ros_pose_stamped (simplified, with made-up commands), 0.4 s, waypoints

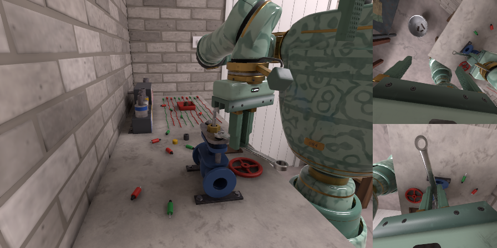R 509 31 166, 0 0 -100, 100 0 0, 13. L 513 232 356, 0 0 -100, 0 -100 0, 110. Base. Camera 771 288 334, -45 -82 -35, -88 48 0
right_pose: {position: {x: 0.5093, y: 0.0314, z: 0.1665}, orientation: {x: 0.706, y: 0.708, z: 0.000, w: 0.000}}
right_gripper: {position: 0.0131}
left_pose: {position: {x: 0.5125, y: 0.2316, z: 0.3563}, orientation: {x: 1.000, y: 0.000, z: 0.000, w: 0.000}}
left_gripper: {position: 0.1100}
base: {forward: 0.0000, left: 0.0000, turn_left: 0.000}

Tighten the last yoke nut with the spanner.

right_pose: {position: {x: 0.5218, y: 0.0298, z: 0.1669}, orientation: {x: 0.778, y: 0.629, z: 0.005, w: 0.004}}
right_gripper: {position: 0.0000}
left_pose: {position: {x: 0.5130, y: 0.2311, z: 0.3559}, orientation: {x: 1.000, y: 0.000, z: 0.000, w: 0.000}}
